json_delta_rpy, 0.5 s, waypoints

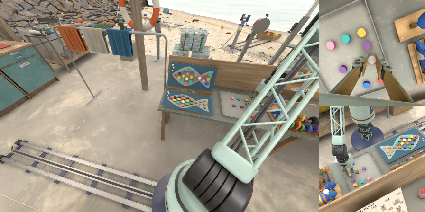R 268 -877 44, 0 0 -100, -95 -32 0, 30. Base. Camera 51 172 772, 60 -32 -73, -46 -89 0

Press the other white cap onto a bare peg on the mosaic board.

{"arm": {"position": {"x": 57.6, "y": 81.2, "z": 45.2}, "rotation": {"roll": 0.1, "pitch": 0.1, "yaw": 0.0}, "grip": 0.01}, "base": {"forward": 0.0, "left": 0.1, "turn_left": 0.0}}
